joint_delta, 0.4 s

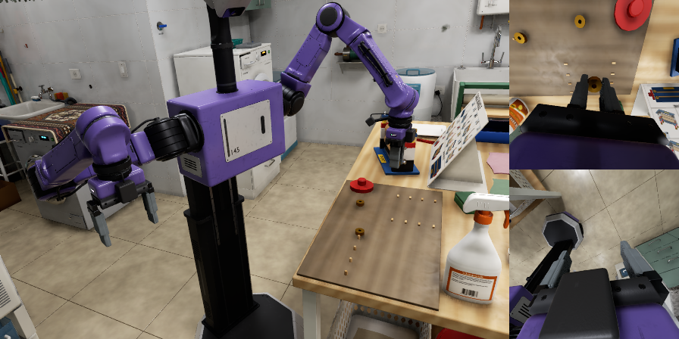R joints 114 118 96 132 -5 -163 90, 258 -460 270, 0 0 -100, 0 -100 0, 94. L joints 161 22 -8 117 -13 -51 26, 435 349 170, 0 0 -100, -14 99 0, 24. Torso joints 802. Base. Camera 908 -674 661, -68 60 -42, 69 72 -9

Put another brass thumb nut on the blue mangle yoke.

R501500499499499500499500 L556515386481539462552492 B500500500
